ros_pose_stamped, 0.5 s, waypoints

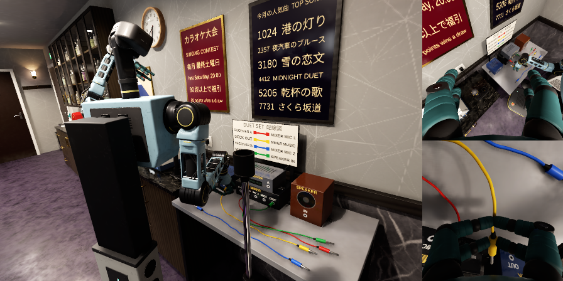R 384 -190 61, 11 1 -99, -7 100 1, 0, tips 19 -4 108, 19 7 108, -19 11 107, -19 -11 107. L 467 268 696, 33 -68 -66, -90 -43 0, 112, tips 19 66 131, 19 -66 131, -19 -66 131, -19 66 131. Base. Camera -527 -589 651, 86 43 -28, 42 -90 -8
right_pose: {position: {x: 0.3843, y: -0.1898, z: 0.0608}, orientation: {x: -0.034, y: 0.998, z: 0.005, w: 0.057}}
right_gripper: {position: 0.0000}
right_thumb: {thumb_x: 0.0186, thumb_y: -0.0043, thumb_z: 0.1080}
right_index: {index_x: 0.0186, index_y: 0.0069, index_z: 0.1078}
right_middle: {middle_x: -0.0186, middle_y: 0.0114, middle_z: 0.1072}
right_ring: {ring_x: -0.0186, ring_y: -0.0108, ring_z: 0.1071}
left_pose: {position: {x: 0.4673, y: 0.2676, z: 0.6963}, orientation: {x: 0.771, y: -0.485, z: 0.351, w: 0.219}}
left_gripper: {position: 0.1117}
left_thumb: {thumb_x: 0.0186, thumb_y: 0.0661, thumb_z: 0.1310}
left_index: {index_x: 0.0186, index_y: -0.0661, index_z: 0.1310}
left_middle: {middle_x: -0.0186, middle_y: -0.0661, middle_z: 0.1310}
left_ring: {ring_x: -0.0186, ring_y: 0.0662, ring_z: 0.1310}
base: {forward: 0.0000, left: 0.0000, turn_left: 0.000}

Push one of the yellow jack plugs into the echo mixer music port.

right_pose: {position: {x: 0.4071, y: -0.2095, z: 0.0225}, orientation: {x: 0.173, y: 0.985, z: 0.001, w: 0.003}}
right_thumb: {thumb_x: 0.0186, thumb_y: 0.0095, thumb_z: 0.0945}
right_index: {index_x: 0.0186, index_y: -0.0126, index_z: 0.0879}
right_middle: {middle_x: -0.0186, middle_y: -0.0079, middle_z: 0.0885}
right_ring: {ring_x: -0.0186, ring_y: 0.0087, ring_z: 0.0885}
left_pose: {position: {x: 0.4676, y: 0.2676, z: 0.6961}, orientation: {x: 0.771, y: -0.485, z: 0.351, w: 0.219}}
